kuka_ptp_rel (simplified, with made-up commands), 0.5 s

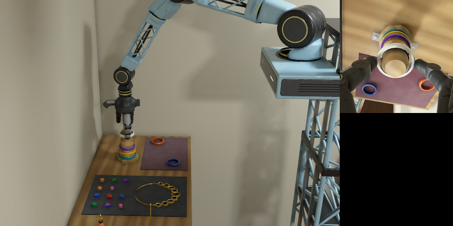R joints 33 75 11 77 -24 30 68, 731 -331 144, 0 -1 -100, 21 -98 1, 65, tips 0 -46 176, 30 112 167, 0 42 178, -30 103 173. Torso joints 896. Camera 472 1618 1059, 3 -92 -39, -100 -3 0

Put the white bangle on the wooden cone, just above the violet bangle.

PTP_REL {A1 -0.51, A2 3.44, A3 -0.60, A4 -2.83, A5 0.33, A6 -0.80, A7 -0.43}
GRIP(50.0)
